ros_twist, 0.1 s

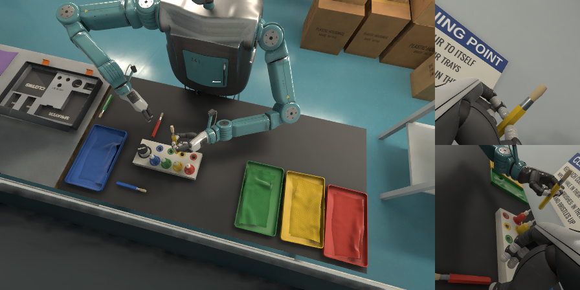R 386 -210 133, 0 1 -100, 53 85 1, 34, tips 15 22 124, 21 71 126, 4 72 126. L 515 -30 218, 18 -98 -6, -89 -14 -43, 4, tips 18 -33 106, 19 -59 107, 6 -44 65. Base. Camera 803 213 1003, -38 -8 -92, -25 97 2

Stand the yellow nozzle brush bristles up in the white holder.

right_twist: {linear: {x: 0.000, y: 0.000, z: 0.000}, angular: {x: 0.00, y: 0.00, z: 0.00}}
right_gripper: {position: 0.035}
right_thumb: {thumb_x: 0.000, thumb_y: 0.000, thumb_z: 0.000}
right_index: {index_x: 0.000, index_y: 0.000, index_z: 0.000}
right_middle: {middle_x: 0.000, middle_y: 0.000, middle_z: 0.000}
left_twist: {linear: {x: -0.033, y: -0.025, z: -0.032}, angular: {x: -0.36, y: 0.30, z: 0.36}}
left_gripper: {position: 0.000}
left_thumb: {thumb_x: 0.000, thumb_y: 0.000, thumb_z: 0.000}
left_index: {index_x: 0.000, index_y: 0.000, index_z: 0.000}
left_middle: {middle_x: 0.000, middle_y: 0.000, middle_z: 0.000}
cmd_vel: {linear: {x: 0.000, y: 0.000}, angular: {z: 0.00}}
